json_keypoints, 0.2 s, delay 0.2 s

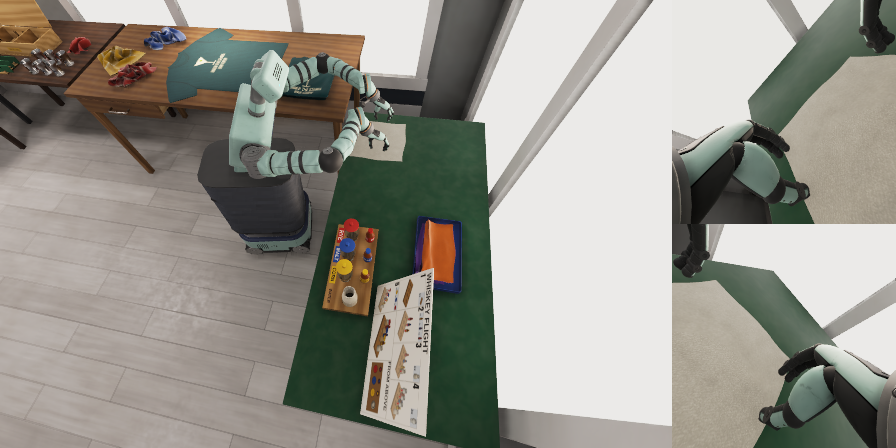R 643 -30 53, 0 0 -100, 98 -20 0, 46, tips 12 10 104, 18 69 106, 4 69 105. L 681 161 53, -1 0 -100, -98 19 1, 46, tips 13 -10 105, 18 -68 106, 4 -69 105. Base. Camera 504 -1031 1129, -5 49 -87, 100 -1 -6
{"right": {"points": [642.8, -29.8, 173.4, 610.9, -23.6, 53.3, 675.7, -36.5, 53.5], "thumb": [12.3, 10.2, 104.5], "index": [17.9, 68.8, 105.6], "middle": [3.7, 68.8, 105.2]}, "left": {"points": [682.2, 160.5, 173.3, 649.0, 167.1, 53.5, 713.9, 154.4, 53.1], "thumb": [12.8, -9.9, 104.6], "index": [17.8, -68.4, 105.6], "middle": [3.7, -68.8, 105.3]}, "base": [0.0, 0.0, 0.000]}

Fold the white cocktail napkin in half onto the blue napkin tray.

{"right": {"points": [644.1, -33.3, 150.2, 610.4, -26.8, 30.1, 678.7, -40.3, 30.4], "thumb": [12.3, 8.2, 104.5], "index": [17.9, 70.8, 105.6], "middle": [3.7, 70.8, 105.2]}, "left": {"points": [683.9, 156.7, 150.0, 648.6, 163.6, 30.3, 716.9, 150.4, 29.6], "thumb": [12.8, -7.8, 104.6], "index": [17.8, -70.4, 105.6], "middle": [3.7, -70.8, 105.3]}, "base": [-0.2, 0.2, 0.000]}
